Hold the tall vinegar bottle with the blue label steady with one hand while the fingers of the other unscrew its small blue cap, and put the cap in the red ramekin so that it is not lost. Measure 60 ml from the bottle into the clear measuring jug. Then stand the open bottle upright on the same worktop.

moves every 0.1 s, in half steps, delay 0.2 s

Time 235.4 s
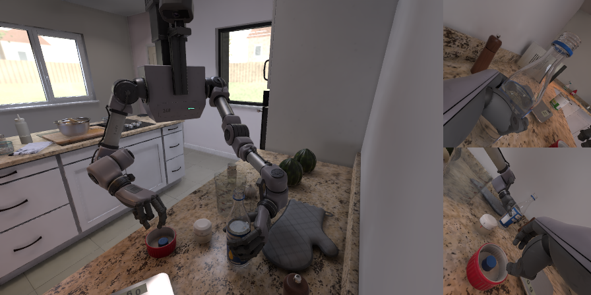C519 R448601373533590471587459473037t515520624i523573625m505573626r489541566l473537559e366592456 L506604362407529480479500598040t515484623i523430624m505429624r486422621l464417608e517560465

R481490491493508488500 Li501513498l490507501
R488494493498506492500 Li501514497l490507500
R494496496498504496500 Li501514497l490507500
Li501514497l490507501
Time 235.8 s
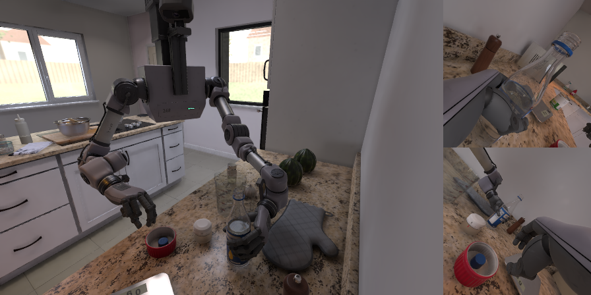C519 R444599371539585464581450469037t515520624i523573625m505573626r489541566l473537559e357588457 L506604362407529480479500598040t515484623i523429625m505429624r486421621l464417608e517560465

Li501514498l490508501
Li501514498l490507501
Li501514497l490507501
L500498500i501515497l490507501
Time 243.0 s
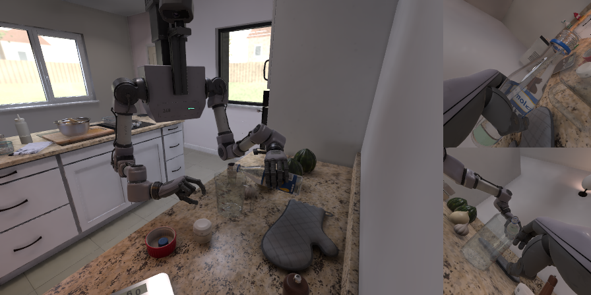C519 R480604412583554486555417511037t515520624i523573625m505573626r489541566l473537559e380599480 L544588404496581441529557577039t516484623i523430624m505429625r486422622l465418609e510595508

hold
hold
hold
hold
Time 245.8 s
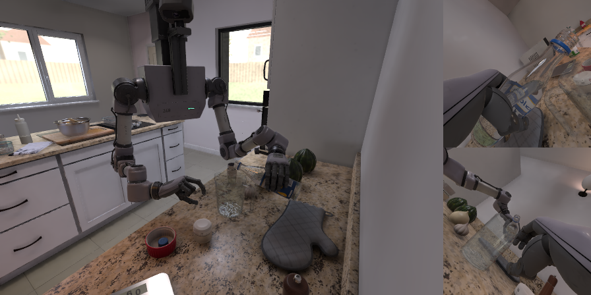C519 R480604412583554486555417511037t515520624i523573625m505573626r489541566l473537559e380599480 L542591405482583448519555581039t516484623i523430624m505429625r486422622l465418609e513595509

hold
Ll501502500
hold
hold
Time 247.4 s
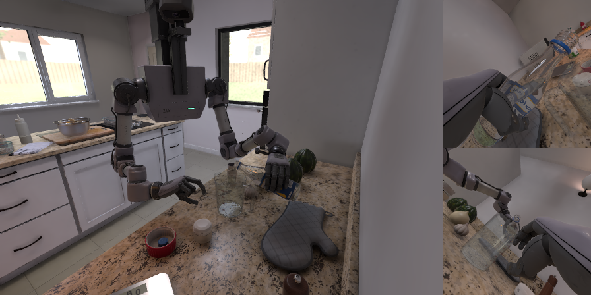C519 R480604412583554486555417511037t515520624i523573625m505573626r489541566l473537559e380599480 L542591405481583448519555581039t516484623i523430624m505429625r486422622l465418609e513595509

L500498500498500494500l502504501
L502498498495500490500l502503501
L502494498493500486500l502502500
L504492500493500482500l502501500
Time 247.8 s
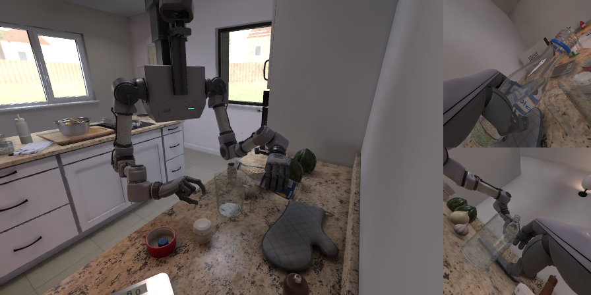C519 R480604412583554486555417511037t515520624i523573625m505573626r489541566l473537559e380599480 L542591405483583447520556581039t516484623i523430624m505429625r486422622l465418610e513595509

L504490500493500480500r500504500l502502500
L502488500493500482500l502503500
L502488498495500486500l502503500
L502490500497500490500r500505499l502503501
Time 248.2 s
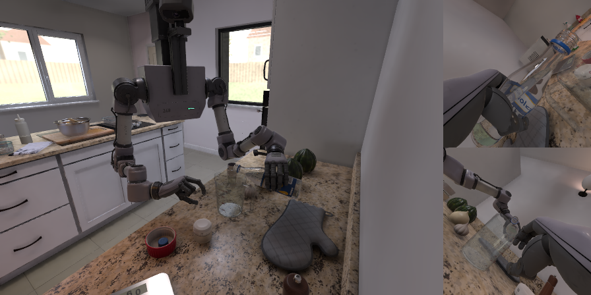C519 R480604412583554486555417511037t515520624i523573625m505573626r489541566l473537559e380599480 L543589404494581442528557577039t516484623i523430624m505429625r486422622l465418609e510596509

L502492500498500492500l502504501
L502494500498500494500l502503501
Ll502502500
Ll502501500
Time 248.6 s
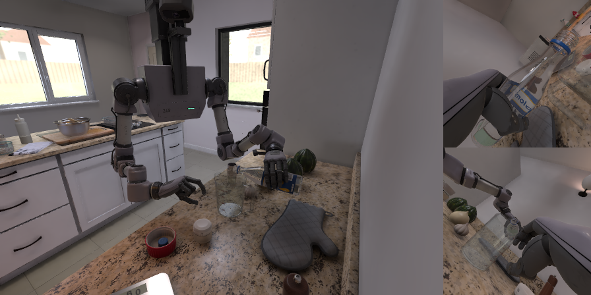C519 R480604412583554486555417511037t515520624i523573625m505573626r489541566l473537559e380599480 L544588404499580440531557576039t516484623i523430624m505429625r486422622l465418610e509596509

L500498500l502502500
Ll502503500
Ll502503500
Ll502503501
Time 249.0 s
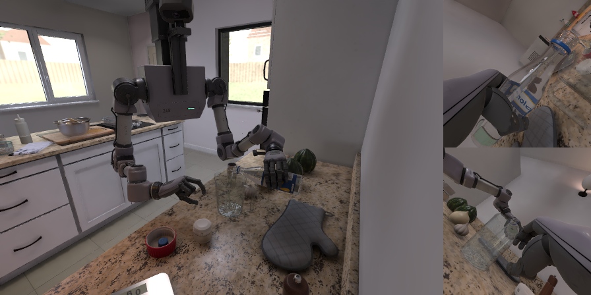C519 R480604412583554486555417511037t515520624i523573625m505573626r489541566l473537559e380599480 L544588404499580440531557576039t516484623i523430624m505429625r486422622l465418609e509596509

Ll502504501
Ll502503501
Ll502502500
Ll502501500
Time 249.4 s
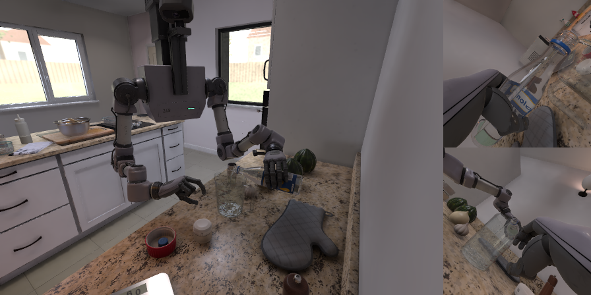C519 R480604412583554486555417511037t515520624i523573625m505573626r489541566l473537559e380599480 L544588404499580440531557576039t516484623i523430624m505429625r486422622l465418610e509596509

Ll502502500
Ll502503500
Ll502503500
Ll502503501
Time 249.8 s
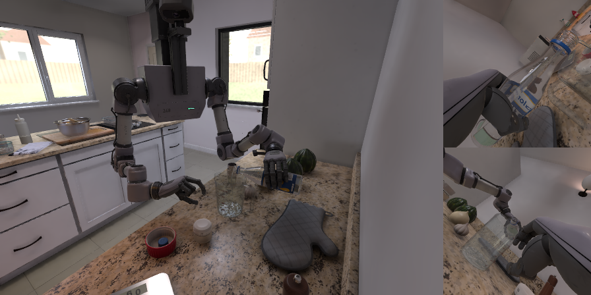C519 R480604412583554486555417511037t515520624i523573625m505573626r489541566l473537559e380599480 L544588404499580440531557576039t516484623i523430624m505429625r486422622l465418609e509596509

Ll502504501
Ll502503501
Ll502501500
Ll502501500
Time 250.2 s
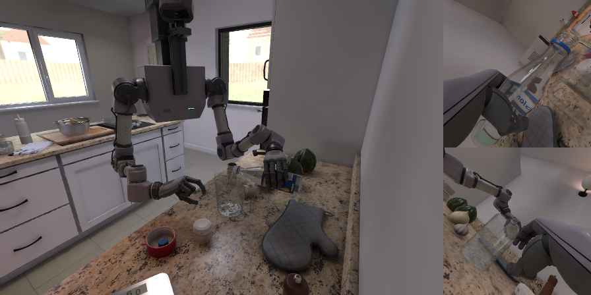C519 R480604412583554486555417511037t515520624i523573625m505573626r489541566l473537559e380599480 L544588404499580440531557576039t516484623i523430624m505429625r486422622l465418610e509596509

Ll502502500
Ll502502500
Ll502503500
Ll502503501
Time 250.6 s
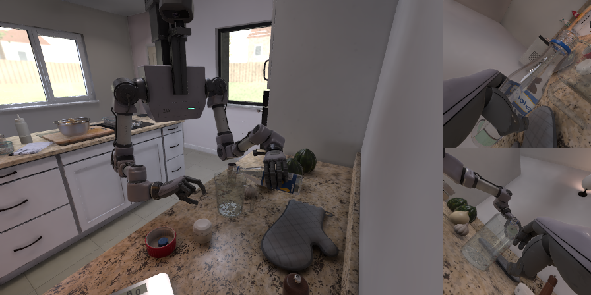C519 R480604412583554486555417511037t515520624i523573625m505573626r489541566l473537559e380599480 L544588404499580440531557576039t516484623i523430624m505429625r486422622l464417609e509596509

L500498500500500502500l503503501
L498504500505500510500l502503500
L498510502509500517500l502501500
L498510502509500521500l502502500
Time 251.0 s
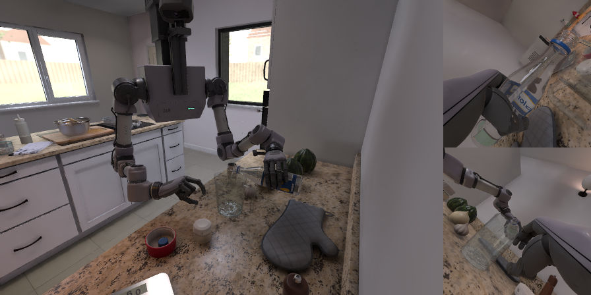C519 R480604412583554486555417511037t515520624i523573625m505573626r489541566l473537559e380599480 L543588404497581441529557577039t516484623i523430624m505429625r486422622l465418609e509596509

L498508500509500521500l503503501
L498504500507500518500l503503501
L498500500505500512500t502468493l502502500
Ll502501500
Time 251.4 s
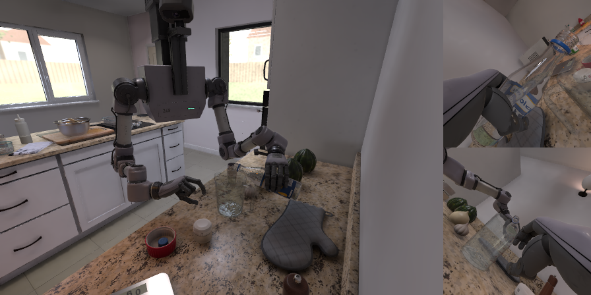C519 R480604412583554486555417511037t515520624i523573625m505573626r489541566l473537559e380599480 L542591404486583446522556580039t516484623i523430624m505429625r486422622l465418610e512595509

L500498500l502501500
Ll503503500
Ll503503500
Ll503503500
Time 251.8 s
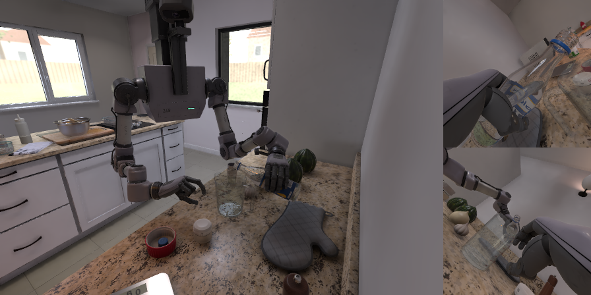C519 R480604412583554486555417511037t515520624i523573625m505573626r489541566l473537559e380599480 L542591404482583447519556581039t516484623i523430624m505429625r486422622l465418609e513595509

Ll503503501
Ll503503501
Ll503503501
Ll502502500
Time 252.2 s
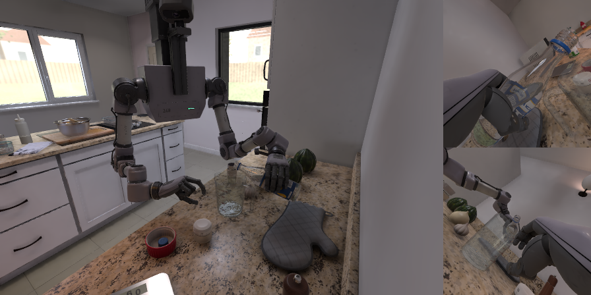C519 R480604412583554486555417511037t515520624i523573625m505573626r489541566l473537559e380599480 L542591404482583447519556581039t516484623i523430624m505429625r486422622l465418610e513595509

Ll502501500
Ll502501500
Ll503502500
Ll503502500
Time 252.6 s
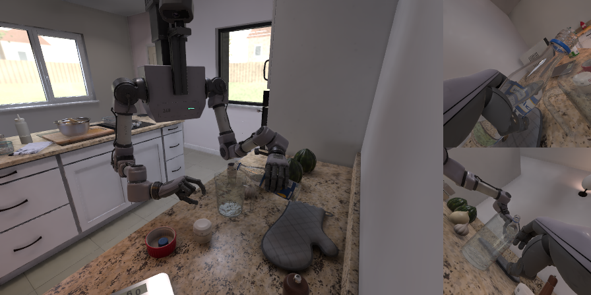C519 R480604412583554486555417511037t515520624i523573625m505573626r489541566l473537559e380599480 L542591404482583447519556581039t516484623i523430624m505429625r486422622l465418609e513595509

Ll503503500
Ll503503501
Ll503503501
Ll503503500
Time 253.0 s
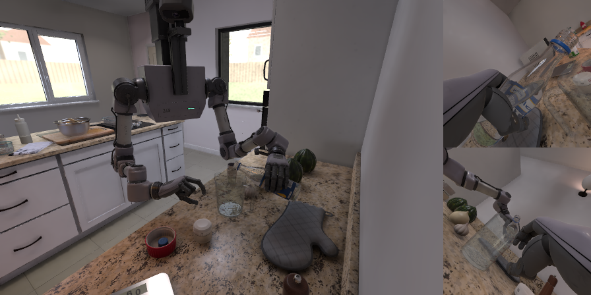C519 R480604412583554486555417511037t515520624i523573625m505573626r489541566l473537559e380599480 L542591404482583447519556581039t516484623i523430624m505429625r486422622l465418609e512595509

Ll503501500
Ll503502500
Ll503503501
Ll503503501
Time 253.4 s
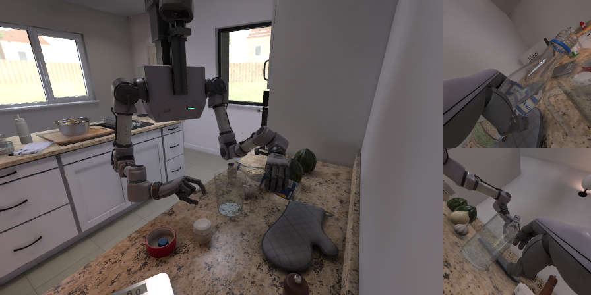C519 R480604412583554486555417511037t515520624i523573625m505573626r489541566l473537559e380599480 L542591404482583447519556581039t516484623i523430624m505429625r486422622l465418609e512595509

Ll503502500
Ll503501500
Ll503501500
Ll503503500
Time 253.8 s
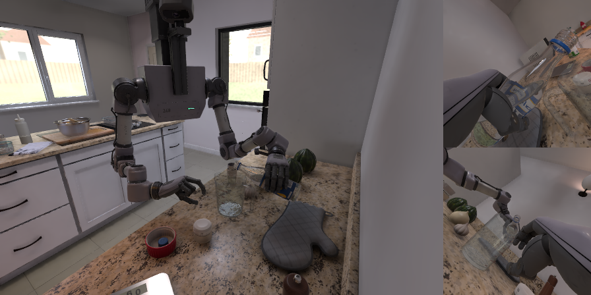C519 R480604412583554486555417511037t515520624i523573625m505573626r489541566l473537559e380599480 L542591404482583447519556581039t516484623i523430624m505429625r486422622l465418609e513595509

Ll503503500
Ll503503500
Ll503503501
Ll503503501
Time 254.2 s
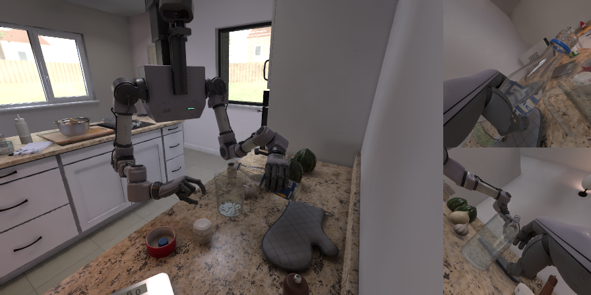C519 R480604412583554486555417511037t515520624i523573625m505573626r489541566l473537559e380599480 L542591404483583447519556581039t516484623i523430624m505429625r486422622l465418609e513595509

Ll503503501
Ll503502500
Ll503501500
Ll503501500
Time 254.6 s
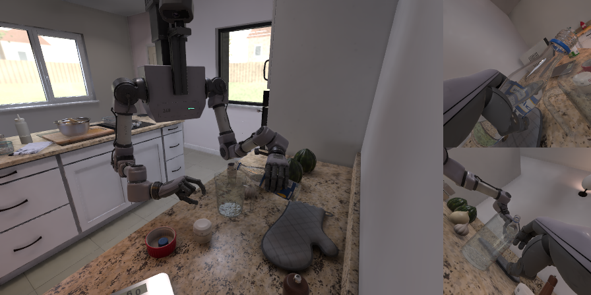C519 R480604412583554486555417511037t515520624i523573625m505573626r489541566l473537559e380599480 L542591404482583447519556581039t516484623i523430624m505429625r486422622l465418610e513595509

Ll503502500
Ll503502500
Ll503503500
Ll503503501
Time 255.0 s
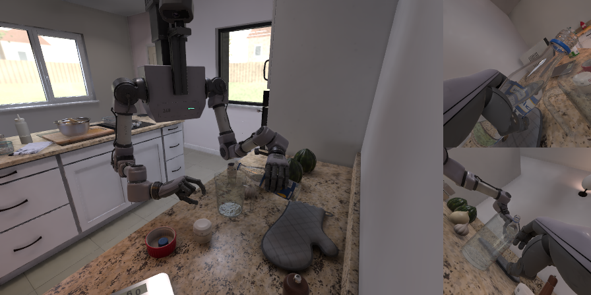C519 R480604412583554486555417511037t515520624i523573625m505573626r489541566l473537559e380599480 L542591404483583447519556581039t516484623i523430624m505429625r486422622l465418609e513595509

Ll504503501
Ll503503500
Ll503501500
Ll503502500
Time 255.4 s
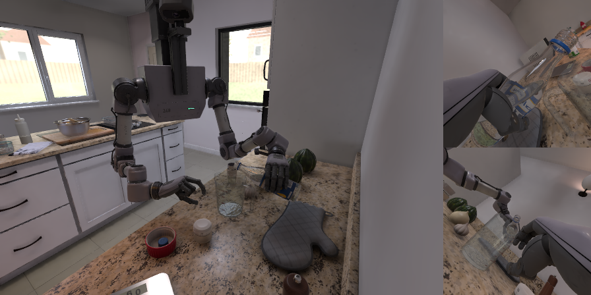C519 R480604412583554486555417511037t515520624i523573625m505573626r489541566l473537559e380599480 L542591404482583447519556581039t516484623i523430624m505429625r486422622l465418610e512595509

Lt501468493l504503501
Ll504503501
Ll503502500
Ll503501500
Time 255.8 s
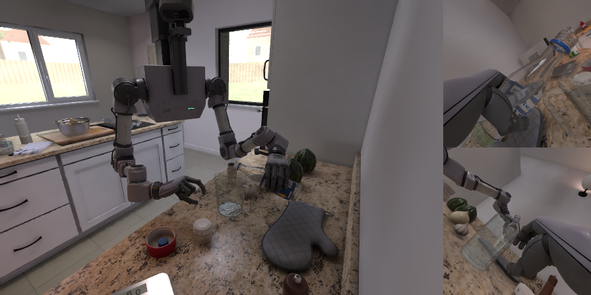C519 R480604412583554486555417511037t515520624i523573625m505573626r489541566l473537559e380599480 L542591404483583447519556581039t516484623i523430624m505429625r486422622l465418610e513595509

Ll503501500
Ll504503500
Ll504503500
Ll504503500
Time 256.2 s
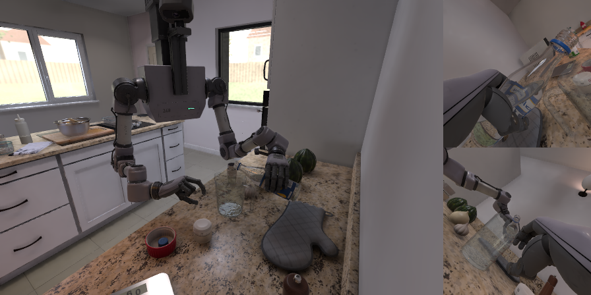C519 R480604412583554486555417511037t515520624i523573625m505573626r489541566l473537559e380599480 L542591404483583447519556581039t516484623i523430624m505429625r486422622l465418609e513595509

Ll504503501
Ll504503501
Ll504503501
Ll503502500
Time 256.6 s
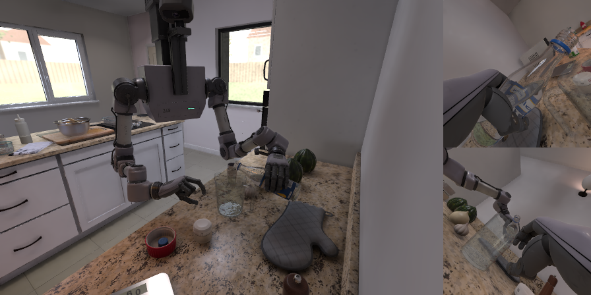C519 R480604412583554486555417511037t515520624i523573625m505573626r489541566l473537559e380599480 L542591404482583447519556581039t516484623i523430624m505429625r486422622l465418609e512595509

Ll503501500
Ll503501500
Ll504502500
Ll504503500
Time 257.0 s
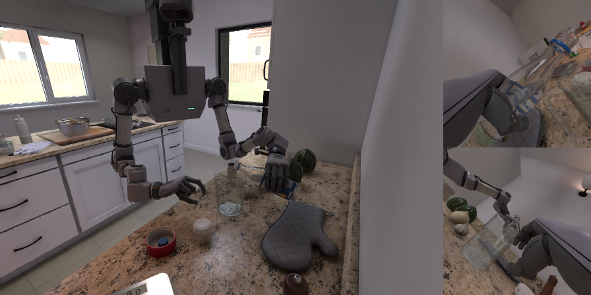C519 R480604412583554486555417511037t515520624i523573625m505573626r489541566l473537559e380599480 L542591404482583447519556581039t516484623i523430624m505429625r486422622l465418609e513595509

Ll504503500
Ll504503501
Li498518496l504503501
Ll504503501
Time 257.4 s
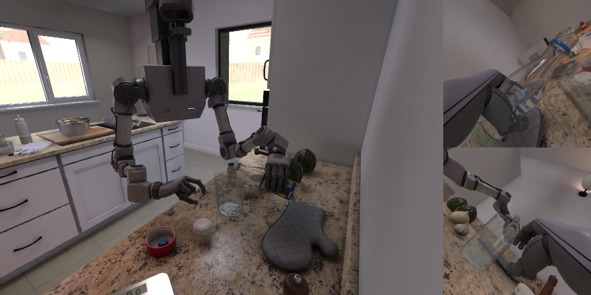C519 R480604412583554486555417511037t515520624i523573625m505573626r489541566l473537559e380599480 L542591404482583447519556581039t516484623i523430624m505429625r486422622l465418609e512595509

Ll504501500
Lr500504500l504501500
Ll504501500
Ll504502500
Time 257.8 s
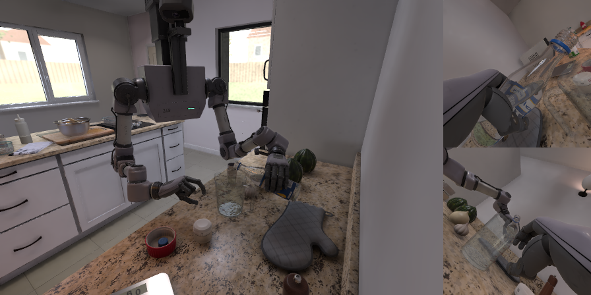C519 R480604412583554486555417511037t515520624i523573625m505573626r489541566l473537559e380599480 L542591404482583447519556581039t516484623i523430624m505429625r486422622l465418609e513595509

Lr500505499l504502500
Ll504503500
Ll504503501
Ll504503501
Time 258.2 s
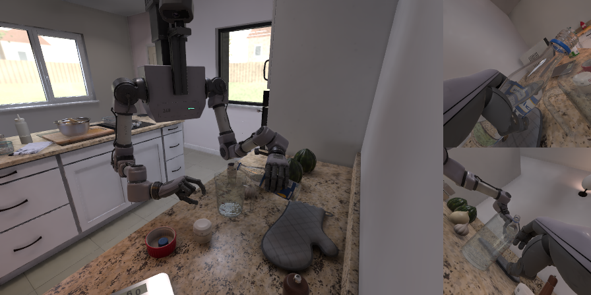C519 R480604412583554486555417511037t515520624i523573625m505573626r489541566l473537559e380599480 L542591404483583447519556581039t516484623i523430624m505429625r486422622l465418609e513595509

Ll504503500
Ll504501500
Ll504502500
Ll504503501
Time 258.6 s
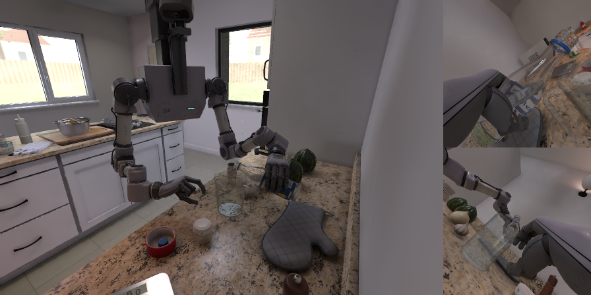C519 R480604412583554486555417511037t515520624i523573625m505573626r489541566l473537559e380599480 L542591404482583447519556581039t516484623i523430624m505429625r486422622l465418609e513595509

Ll504503501
Ll504502500
Ll504501500
Ll504501500
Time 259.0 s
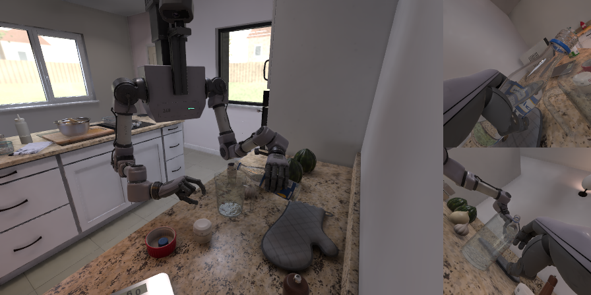C519 R480604412583554486555417511037t515520624i523573625m505573626r489541566l473537559e380599480 L542591404482583447519556581039t516484623i523430624m505429625r486422622l465418610e513595509

Ll504503500
Ll504503500
Ll504503500
Ll504503501
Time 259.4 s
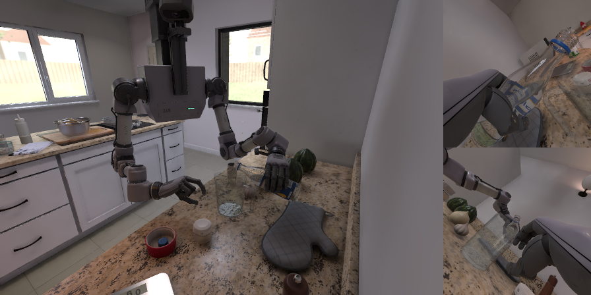C519 R480604412583554486555417511037t515520624i523573625m505573626r489541566l473537559e380599480 L542591404482583447519556581039t516484623i523430624m505429625r486422622l465418609e513595509

Ll504503501
Ll504503501
Ll504502500
Ll504501500
